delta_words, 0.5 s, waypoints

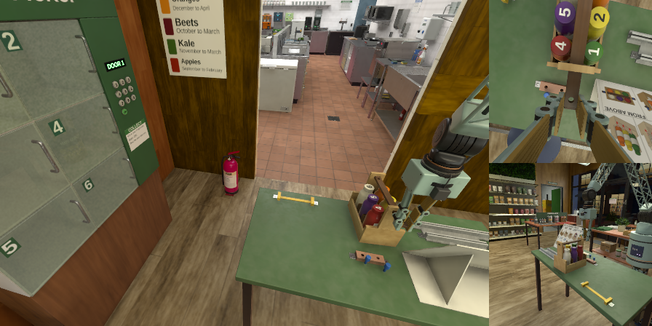R 553 605 498, 0 100 0, 99 0 -16, 23. Base. Camera 814, 0 57 82, 100 0 0

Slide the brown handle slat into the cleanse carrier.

R right 2 away 13 tipaway 0 close 22 B500499500
